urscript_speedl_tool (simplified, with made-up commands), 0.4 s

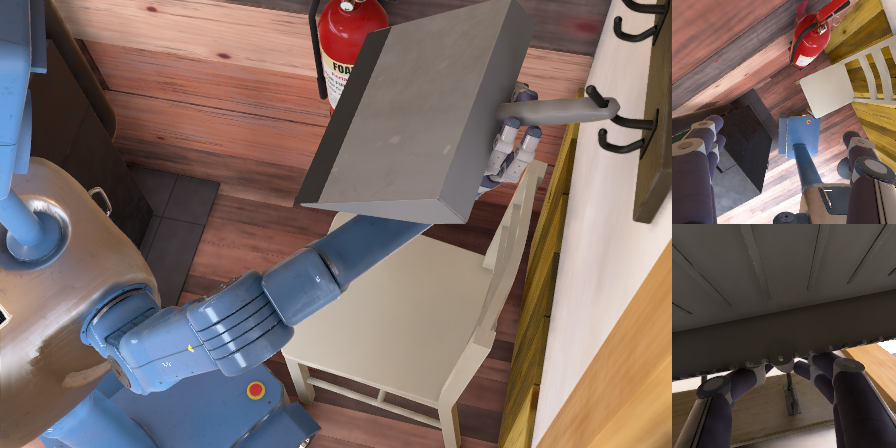R 131 698 466, 25 -94 -22, -26 15 -95, 16, tips 0 -17 145, 12 15 147, -12 17 147. L -345 931 1041, 7 100 6, 65 0 -76, 126, tips 0 75 146, 12 -74 147, -12 -74 147. Camera 2372, -7 89 45, 100 8 0

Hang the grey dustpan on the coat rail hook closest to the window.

right: speedl(in_tool([-0.001, -0.003, -0.008, 0.03, 0.03, 0.00]), a=5)
right: rq_move(249)
right: set_thumb([0.000, -0.071, 0.033])
right: set_index([0.000, 0.049, 0.017])
right: set_middle([0.000, 0.077, 0.044])
left: speedl(in_tool([0.000, 0.000, 0.000, 0.00, 0.00, 0.00]), a=5)
left: rq_move(0)
left: set_thumb([0.000, 0.000, 0.000])
left: set_index([0.000, 0.000, 0.000])
left: set_middle([0.000, 0.000, 0.000])
